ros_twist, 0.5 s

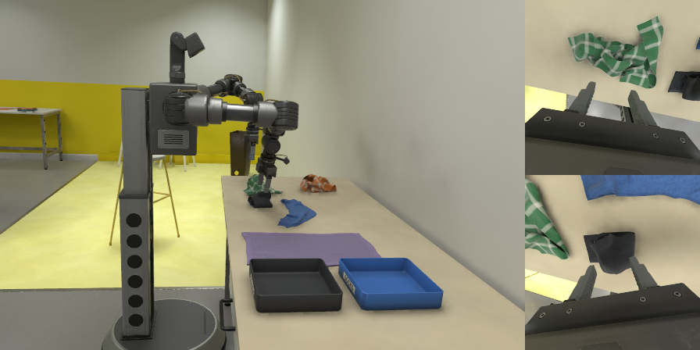R 430 12 917, -7 25 -96, 27 -93 -26, 60. L 412 330 993, 0 0 -100, 0 -100 0, 60. Base. Camera 139 -1819 1385, 15 96 -22, 99 -14 5

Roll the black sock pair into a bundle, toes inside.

right_twist: {linear: {x: 0.017, y: -0.078, z: 0.018}, angular: {x: -0.09, y: -0.02, z: -0.24}}
right_gripper: {position: 0.057}
left_twist: {linear: {x: 0.004, y: -0.059, z: -0.012}, angular: {x: 0.00, y: 0.00, z: 0.00}}
left_gripper: {position: 0.060}
cmd_vel: {linear: {x: 0.000, y: 0.000}, angular: {z: 0.000}}
